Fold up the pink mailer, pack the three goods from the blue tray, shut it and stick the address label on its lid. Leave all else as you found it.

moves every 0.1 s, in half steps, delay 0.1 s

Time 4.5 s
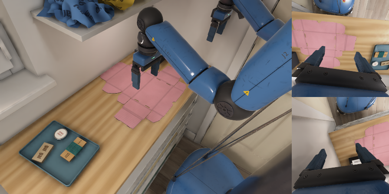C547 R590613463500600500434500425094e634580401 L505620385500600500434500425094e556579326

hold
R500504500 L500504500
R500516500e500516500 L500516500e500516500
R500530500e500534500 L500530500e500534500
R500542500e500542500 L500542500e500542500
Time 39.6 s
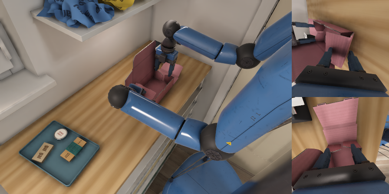C547 R530652438498600500585502447065e602598403 L502651394530570564461571441050e553607315

L515500525493500505500
L512508519475502515500
L506514514456502527500
L503516511449500535500
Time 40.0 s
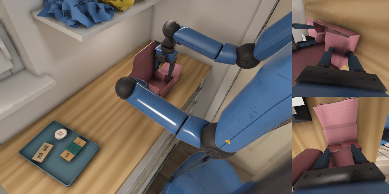C547 R530652438498600500585502447065e602598403 L505652398524581554455558432050e553607317

L502518510449500535500
L500520508452500532500
L499522507459498530500
L492522506477498533500
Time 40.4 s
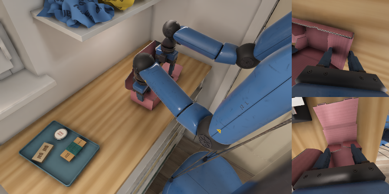C547 R530652438498600500585502447065e602598403 L506655399500598520445517418050e552606324

L485522508496498540496
L479522508512498541500
L476520511521500539481
L473516508526500537500
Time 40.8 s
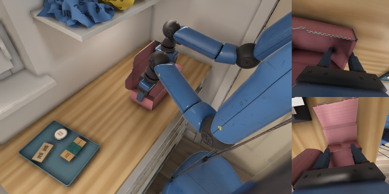C547 R530652438498600500585502447065e602598403 L503659400471594518445499417047e557607318

L475516507527500536490
L473516505524500536490
L473510502521500530487
R511522494498502496500 L480510501511500518500
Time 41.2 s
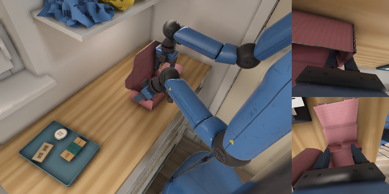C547 R530652438498600500585502447065e602598403 L498660400450580533444500417028e562608309

R512516492498504496500 L484514499502498507490
R510512495499504499500 L484516496497496503490
R506510497 L484518494497496503490
L486518492496496502490
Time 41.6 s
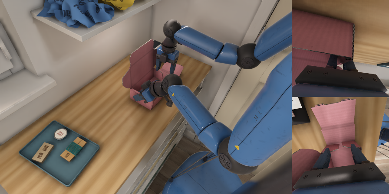C547 R531651437499600500583500445066e603599402 L497659400446574539443502418021e563608306

L487520493494496503490
L488526492
R501516499 L491534489
R501522499 L492540488
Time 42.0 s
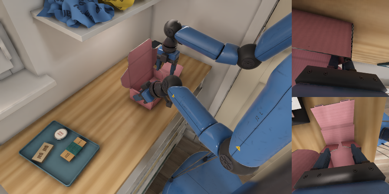C547 R532651437499600500584501445066e603599402 L497659400445573540443502418017e563608305

R503526497499500499497 L494546486493496499500
R504530498 L495550485
R506534497500500497494 L494552483
R506536497 L495550482
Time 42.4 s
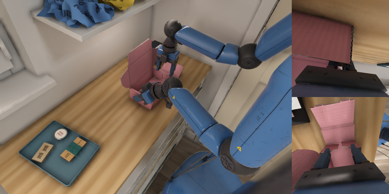C547 R531652437499600500584501445061e603599402 L497661400444572541443503418018e563608305

R506536497 L495548482
hold
hold
L495522482
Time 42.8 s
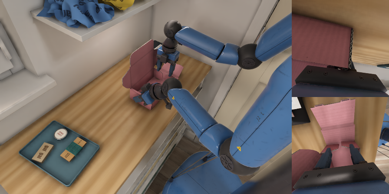C547 R531652437499600501584501445058e603599402 L497662400445572541443503418017e563608306

L495500482490496499510
L494494486
L490492496497500503503
L486496509499502501500
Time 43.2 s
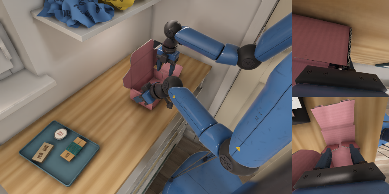C547 R531652437499600500584501446058e603599402 L497660398444574537444500417022e564608305

L485500522500504500487
L487504520
L490506510
hold
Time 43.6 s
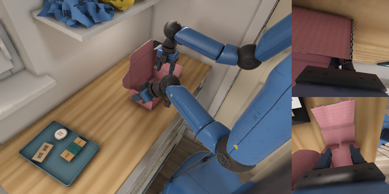C547 R531652437499600501584502445058e603599402 L495660400445574538443500418014e563608307

R507532495
R507514495 L495506506499502499495
R507496495497502497514
R503492500499504499500
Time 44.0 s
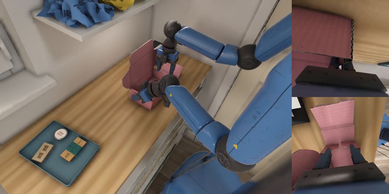C547 R532651436500600500584500445060e603599402 L494660401445574539442500418014e562608307

R497498506500506500500
R499512501
R501524499500502500506
R503530497
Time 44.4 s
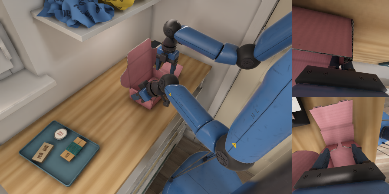C547 R531651437500600500582500442070e603599402 L494660401445574539442500418013e562608308

R506536497 L501506501500500500510
L503504503500500500505
R507536495 L504502504
hold
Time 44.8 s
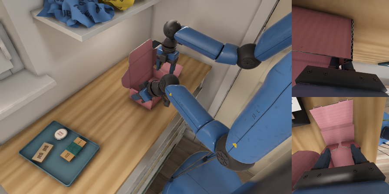C547 R531652437499600501582501443064e603599402 L494660401445574538443500418013e562608308

hold
L500502503500500500497
L499502501
hold
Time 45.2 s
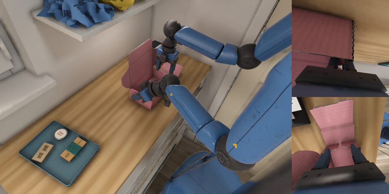C547 R531652437499600501582501443064e603599402 L495660401445574539443500418018e562608308

L499502501499500499500
hold
hold
L497506503
R507534495 L496508504
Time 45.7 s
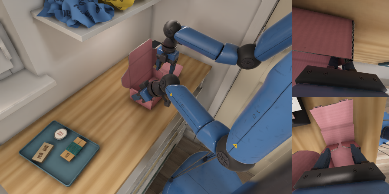C547 R531652437499600501582501443064e603599402 L495660401445574539443500418017e562608308

R504528496
R503520497 L494508503500500500491
R501514499 L492510500
R501510499 L490510496497500500500
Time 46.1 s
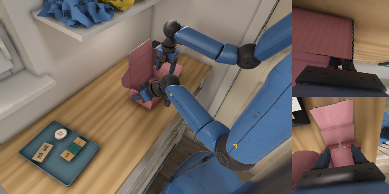C547 R531651437500600501582501443066e603599402 L495660401445574539442501418018e562608307

L491510495497500500500
hold
R501512499 L495516493
R501514499 L497524492
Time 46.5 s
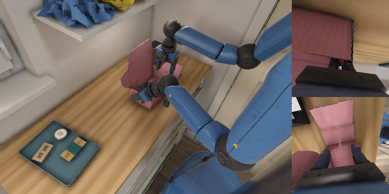C547 R531651437500600500582501442066e603599402 L494661401446574540442502418015e563608307

R501520499 L497532489496500502494
R503526497499500499497 L497538486
R503530497 L499548483
R506534497499500499494 L499554480
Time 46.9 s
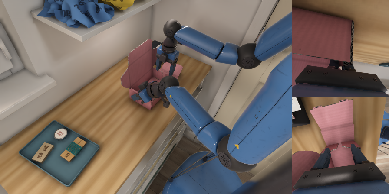C547 R531651437499600500582501442065e602598403 L494661401444572541442502419016e563608307

R506534497 L499554480
R506534497 L498552479
hold
L498550479
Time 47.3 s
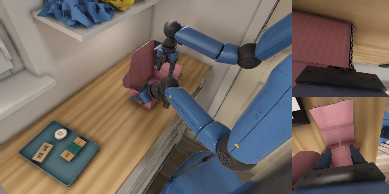C547 R531652437499600500582501442058e602598403 L495662401446574540442502418015e562608308

hold
hold
L498538485
L497530489
L495520493
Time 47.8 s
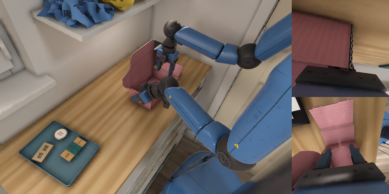C547 R531652437499600500582501442058e602599403 L495662401446574540442502418015e562608308

L494512495
L494504497
L493498499
hold
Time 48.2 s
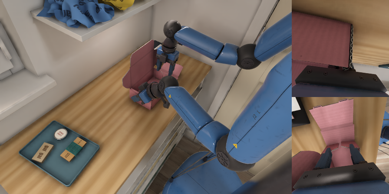C547 R531652437499600500582501442058e603599402 L495662401446575539442501418014e562608308

R505534494 L493498502
hold
hold
hold
